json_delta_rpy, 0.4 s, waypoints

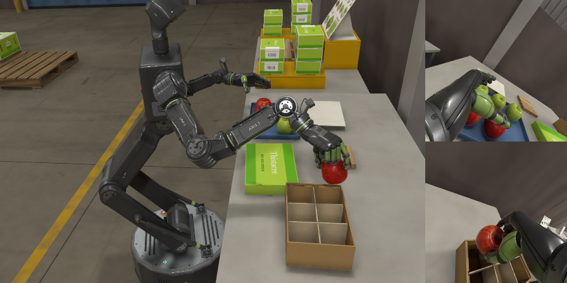R 506 -639 1033, 20 -19 -96, 66 -70 28, 44, tips 16 6 124, 15 84 125, 7 45 63, -10 43 56, -22 42 51. L 440 108 994, 31 -92 -22, -94 -28 -18, 96, tips 15 12 123, 21 -106 124, 4 -106 125, -13 -107 122, -28 -104 102. Base. Camera 77 -1564 1693, 7 86 -50, 99 -11 -5

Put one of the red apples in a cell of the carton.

{"right": {"position": {"x": -25.0, "y": -87.8, "z": -12.9}, "rotation": {"roll": 11.1, "pitch": 10.8, "yaw": -10.6}, "grip": 0.30, "thumb": {"thumb_x": 0.5, "thumb_y": 19.3, "thumb_z": -1.1}, "index": {"index_x": 1.5, "index_y": -17.6, "index_z": -1.2}, "middle": {"middle_x": 0.1, "middle_y": -0.8, "middle_z": 0.5}, "ring": {"ring_x": -0.1, "ring_y": 0.3, "ring_z": -0.2}, "little": {"little_x": 0.7, "little_y": -0.8, "little_z": 0.8}}, "left": {"position": {"x": 0.3, "y": 0.2, "z": -0.2}, "rotation": {"roll": 0.0, "pitch": -0.1, "yaw": 0.0}}, "base": {"forward": -0.1, "left": -0.2, "turn_left": 0.0}}
